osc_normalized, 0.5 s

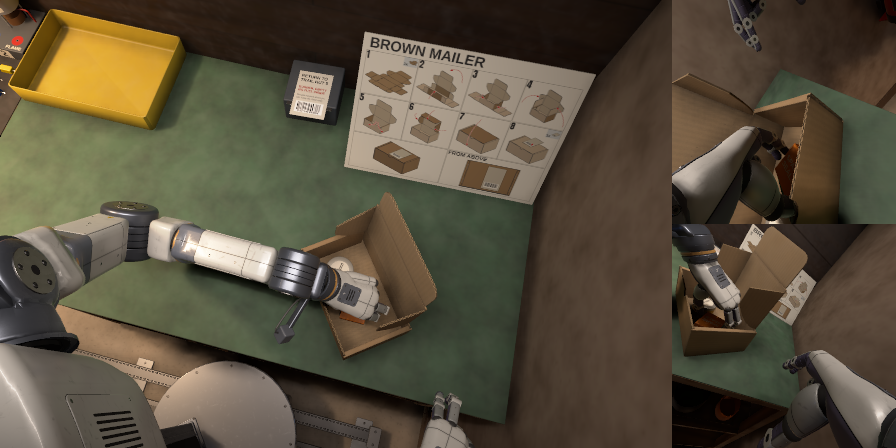R 478 -149 1003, 14 10 -98, 81 57 18, 96, tips 15 -11 123, 24 104 125, 6 105 126, -10 40 70, -21 38 69. L 476 106 913, 18 16 -97, -66 75 0, 58, tips 15 -10 124, 24 -83 126, 6 -83 126, -10 -41 66, -22 -39 59. Base. Camera 357 -27 1871, 15 29 -94, 90 -43 1

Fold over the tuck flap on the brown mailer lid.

[0.098, 0.001, 0.287, 0.078, -0.113, 0.014, -0.54, -0.001, 0.098, 0.006, -0.001, -0.090, 0.004, -0.002, -0.074, 0.001, -0.001, 0.000, -0.009, 0.005, -0.001, -0.020, -0.029, 0.005, 0.253, 0.000, 0.000, 0.000, -0.54, -0.001, 0.050, 0.000, 0.000, -0.058, 0.000, 0.000, -0.048, 0.000, 0.000, 0.000, 0.000, 0.000, 0.000, 0.000, 0.000, 0.000, 0.000]
